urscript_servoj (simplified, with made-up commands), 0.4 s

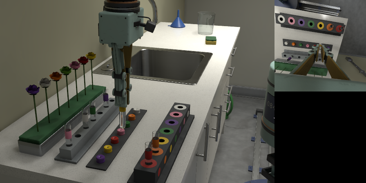R joints -13 41 81 -1 57 54, 894 201 175, 1 -1 -100, 65 76 0, 9. Torso joints 148. Base. Camera 1194 1057 562, -35 -86 -38, -93 37 0
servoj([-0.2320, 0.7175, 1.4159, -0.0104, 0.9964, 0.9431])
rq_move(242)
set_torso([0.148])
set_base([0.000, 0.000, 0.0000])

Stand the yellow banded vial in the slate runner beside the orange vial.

servoj([-0.3069, 0.6481, 1.5756, 0.0018, 0.9200, 1.0194])
rq_move(255)
set_base([0.000, 0.000, 0.0004])
